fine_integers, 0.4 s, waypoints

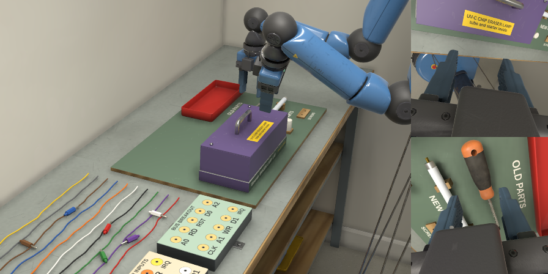R 472 -401 105, 1 1 -100, 79 -61 0, 50. L 495 0 253, -3 -42 -91, -39 -83 40, 55. Base. Camera 788 1435 873, -9 -89 -45, -100 8 2
47211,-40053,10523,-28151,-13872,-256,5021,49540,-31,25279,26557,-5520,753,5500,0,0,0

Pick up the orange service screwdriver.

46392,-43213,8123,-26899,-16122,-43,5021,50991,-8818,28622,24755,-7588,-768,5500,0,-12,-3
